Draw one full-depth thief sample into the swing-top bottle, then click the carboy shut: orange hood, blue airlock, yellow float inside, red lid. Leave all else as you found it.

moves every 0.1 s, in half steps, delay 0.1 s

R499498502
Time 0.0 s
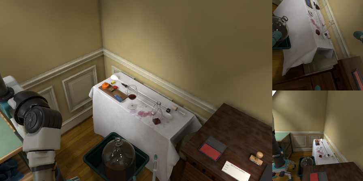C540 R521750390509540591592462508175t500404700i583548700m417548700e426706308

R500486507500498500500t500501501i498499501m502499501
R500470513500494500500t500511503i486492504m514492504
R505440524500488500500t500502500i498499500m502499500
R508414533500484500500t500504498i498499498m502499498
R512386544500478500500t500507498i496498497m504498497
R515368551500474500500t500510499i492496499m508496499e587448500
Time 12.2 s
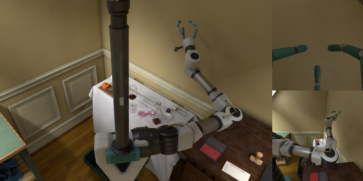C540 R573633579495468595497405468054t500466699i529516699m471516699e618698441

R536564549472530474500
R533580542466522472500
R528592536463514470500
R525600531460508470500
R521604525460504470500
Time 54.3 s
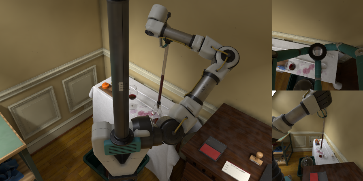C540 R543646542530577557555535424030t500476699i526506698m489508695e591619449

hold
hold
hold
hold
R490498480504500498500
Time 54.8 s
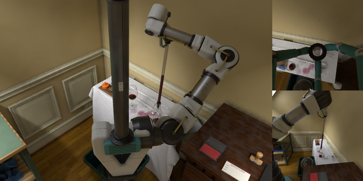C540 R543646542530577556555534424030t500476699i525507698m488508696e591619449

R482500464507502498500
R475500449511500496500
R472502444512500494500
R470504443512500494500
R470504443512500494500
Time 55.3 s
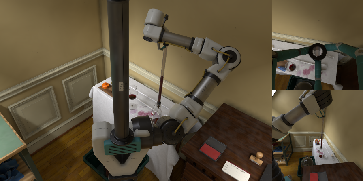C540 R539646535532573561556537426030t500476699i525507698m488508695e592619448

R470506443512500494500e506492485
R470506443512500494500
R470508443512500494500
R472508444509500494500
R474508451509500494500
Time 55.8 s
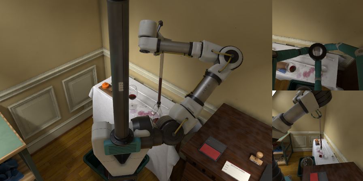C540 R534647524535566567558541430030t500476699i526506698m488508695e592616445

R478506459508500496500t499518495i471487490m518486490
R486504472
hold
hold
hold
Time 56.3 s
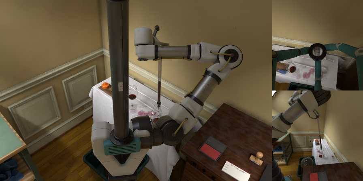C540 R531648518536562570559543431030t500476699i525507698m488508695e591615445

hold
hold
hold
hold
hold
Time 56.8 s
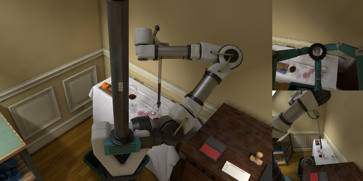C540 R531648518536562570559543431030t500476699i525507698m488508695e591615445

hold
hold
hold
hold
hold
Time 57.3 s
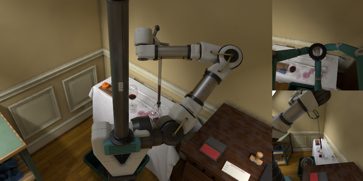C540 R531648518536562570559543431030t500476699i525507698m488508695e591615445

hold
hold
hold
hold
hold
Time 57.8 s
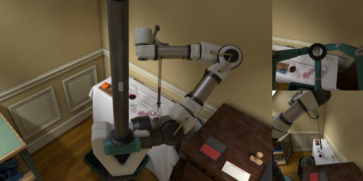C540 R531648518536562570559543431030t500476699i525507698m488508695e591615445

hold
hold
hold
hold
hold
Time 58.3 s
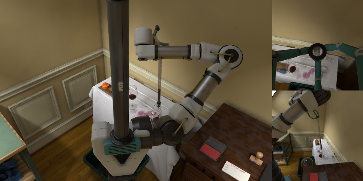C540 R531648518536562570559543431030t500476699i525507698m488508695e591615445

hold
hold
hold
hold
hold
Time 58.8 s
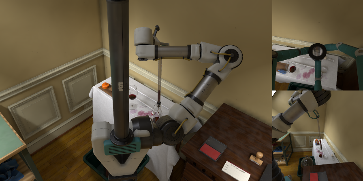C540 R531648518536562570559543431030t500476699i525507698m488508695e591615445

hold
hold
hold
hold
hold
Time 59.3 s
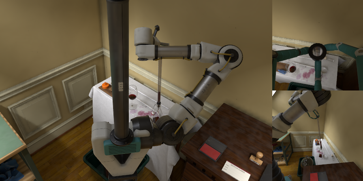C540 R531648518536562570559543431030t500476699i525507698m488508695e591615445

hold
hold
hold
Ri472487491m518485491
hold
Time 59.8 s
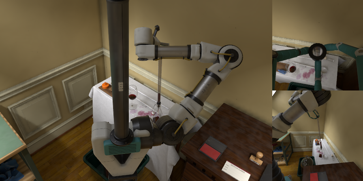C540 R531648518536562570559543431030t500476699i525507698m488508695e591615445

hold
hold
hold
hold
hold
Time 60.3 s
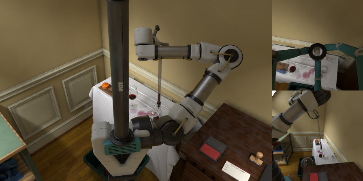C540 R531648518536562570559543431030t500476699i525507698m488508695e591615445

hold
hold
hold
hold
hold
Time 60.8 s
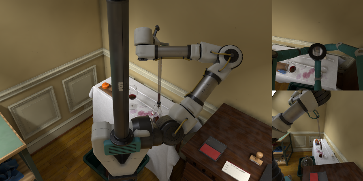C540 R531648518536562570559543431030t500476699i525507698m488508695e591615445

hold
hold
Rt499519495i473487491
hold
hold
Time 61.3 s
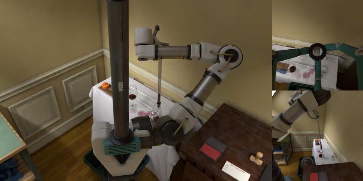C540 R531648518536562570559543431030t500476699i525507698m488508695e591615445

hold
hold
hold
hold
hold
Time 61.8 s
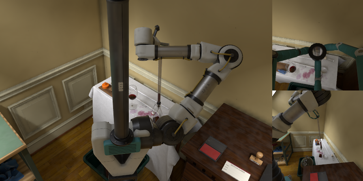C540 R531648518536562570559543431030t500476699i525507698m488508695e591615445

hold
hold
hold
hold
hold
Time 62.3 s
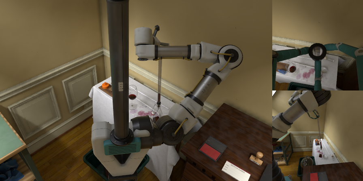C540 R531648518536562570559543431030t500476699i525507698m488508695e591615445

hold
hold
R495500494
R492502491501502498500
R490504487
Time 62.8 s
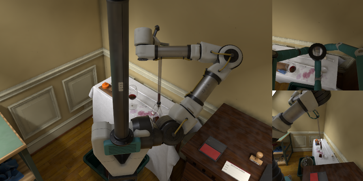C540 R530648518536562570559543431030t500476699i525507698m488508695e591615445

R491504486502500497500
hold
R496502492
hold
hold
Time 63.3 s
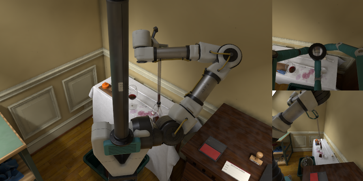C540 R529649516537560570559543432030t500476699i525507698m488507695e590614445

R495500496
hold
hold
hold
R498502496
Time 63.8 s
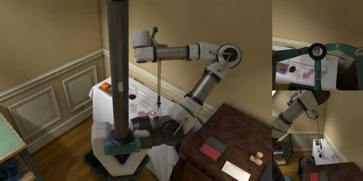C540 R529649516537560570559543432030t500476699i525507698m488507695e590614445

hold
Rt500520494m518487491
hold
R497500498
hold
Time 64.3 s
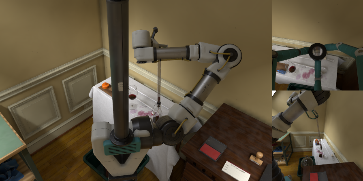C540 R529649516537560571559543432030t500476699i525507698m488508695e590614445

R496500495
hold
R496502495501500498500
hold
hold
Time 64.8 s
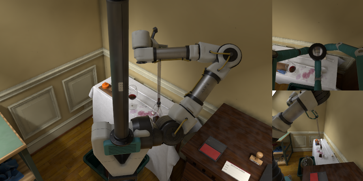C540 R529649515538560571559543432030t500476699i525507698m488508695e590613445

hold
hold
hold
hold
hold
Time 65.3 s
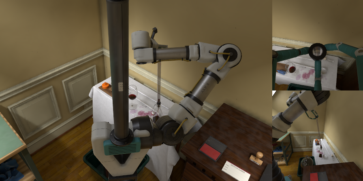C540 R529649515538560571560543432030t500476699i526507698m488508695e590613445

hold
hold
hold
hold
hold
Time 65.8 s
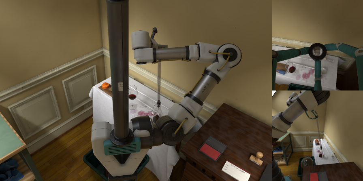C540 R529649515538560571560543432030t500476699i526507698m488508695e590613445

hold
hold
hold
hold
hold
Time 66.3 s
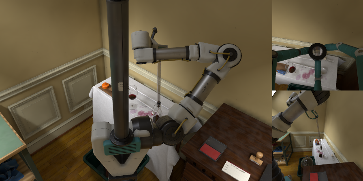C540 R529649515538560571560543432030t500476699i526507698m488508695e590613445

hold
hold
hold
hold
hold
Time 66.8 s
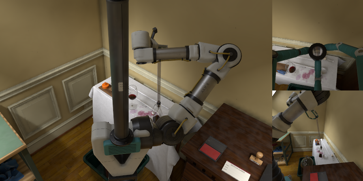C540 R529649515538560571560543432030t500476699i526507698m488508695e590613445

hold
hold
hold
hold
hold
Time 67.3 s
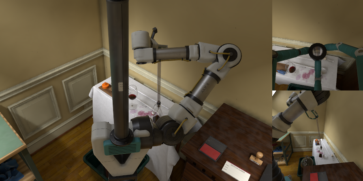C540 R529649515538560571560543432030t500476699i526507698m488508695e590613445

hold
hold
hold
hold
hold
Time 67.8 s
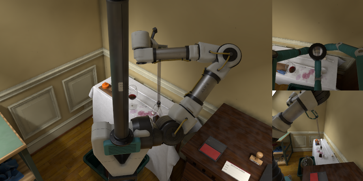C540 R529649515538560571560543432030t500476699i526507698m488508695e590613445

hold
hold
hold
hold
R506498512496500502500
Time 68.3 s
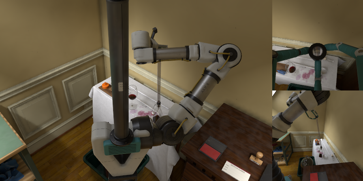C540 R529649515538560571560543432030t500476699i526507698m488508695e590613445

R514496528492500504500
R522494544488500506500
R526494552488500506500e519520501
R527494555488500506500
R528496556488500506500
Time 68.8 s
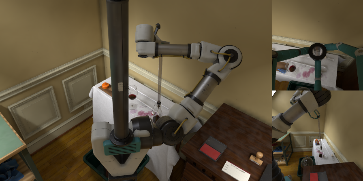C540 R532648522536565567558541430030t500476699i526506698m489507695e592616445

R528496556488500506500
R528496556486500505500
R528496556486500505500
R528496556485500507500
R528496556487500508500
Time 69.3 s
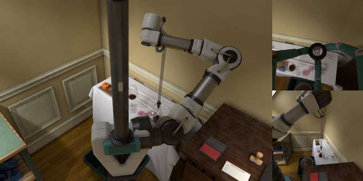C540 R538647533533572562556537426030t500476699i526506698m489507695e592618447

R526492552488500506500
R522474541492500504500e491498506
R513452530493500502500e484486501
R505428514e480476497
R499416502e476472495
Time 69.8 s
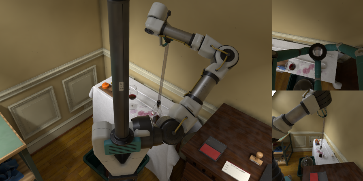C540 R543643542530577556555534424030t500477699i525507698m488508695e590618449

R498412496e476472495
R497414498e474470495
R494418508501502498500i474485491m519487491e464470501
R494426525501508498500
R490450554501516498500
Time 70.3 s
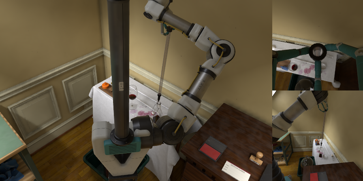C540 R543626543530578555554534423030t500477699i525507698m488508695e584611449

R484476585501524498500
R482504606501528498500
R481524613501530498500e391508566
R483544607502528497500e401520563
R486564596502526497500e412532562
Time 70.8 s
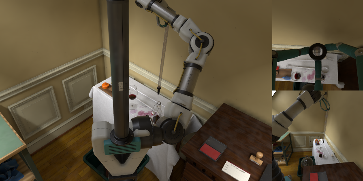C540 R541624561539578549540533415030t500477699i526507698m488508695e565608459

R490584584502522497500e436546560
R491598576503520500500e451552556
R494608568503518500500e462558551
R492608564503516500500e460560550
R494610562500514500500e453564550
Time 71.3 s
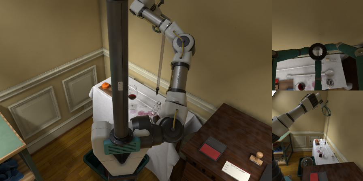C540 R541643578547577542527533410030t500477699i526507698m488508695e551616471

R491610563500514500500e443568550
R491610563500516500500e432578549
R490608560503516500500e426580547
R493596550503512500500
R494582535501508498500
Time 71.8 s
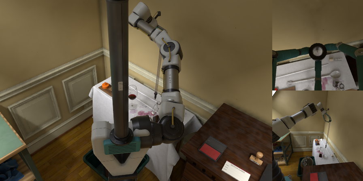C540 R540666592552577537517533407030t500477699i526507698m488508695e539630481

R497568518
R499560504
R506552492502504501500
R515540483503506502500
R527526470504510505500i473486491
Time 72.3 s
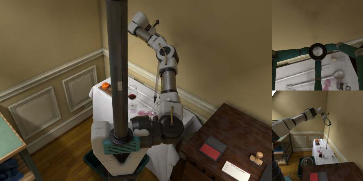C540 R540680596553577535513533407030t500477699i526507698m488508695e536638485

R541510461504512505500e567488490
R553502452504518508500e575484483
R559498447506522509500e573482482
R567502440508530513500
R576504434510536517500
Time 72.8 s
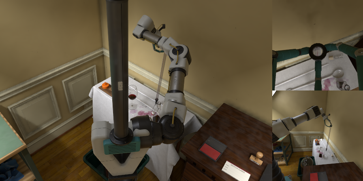C540 R550683587553578532501537407030t500477699i526507699m488508695e551636482

R585510429509542522500
R591512423508544523500
R594518420507544525500e601504458
R595522419507542525500
R598524418508540526500
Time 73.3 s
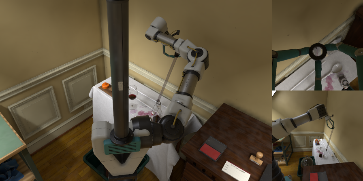C540 R568687572549584523469541414030t500477699i526507699m488508695e571635474

R598530418507538528500
R597536420507536528500
R597542420506534529500
R594546420506532529500
R593550422506530529500e595548421
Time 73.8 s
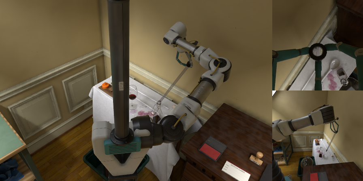C540 R587695555537591517441537428030t500477699i526507699m488508695e594640461

R590556425505530531500
R582564433505530531500
R556574454505530536500t500519494i472487491m517486492
R524586481505528536500
R487592510507524538500
